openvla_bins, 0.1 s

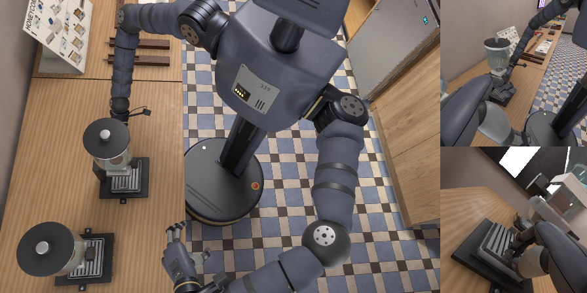R -372 53 1226, -12 77 63, 17 64 -75, 0, tips 15 41 123, 23 53 125, 6 52 125, -10 43 56, -22 42 51. L -68 241 808, 27 -15 95, 72 69 -9, 76, tips 15 -1 124, 23 -92 125, 7 -92 126, -10 -40 65, -21 -39 59. Base. Camera 2020, 15 -39 -91

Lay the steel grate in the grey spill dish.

128 128 129 130 129 128 0 126 123 133 129 131 130 128 131 132 128 128 128 128 128 128 128 128 128 128 128 128 202 128 128 128 128 128 128 128 128 128 128 128 128 128 128 128 128 128 128
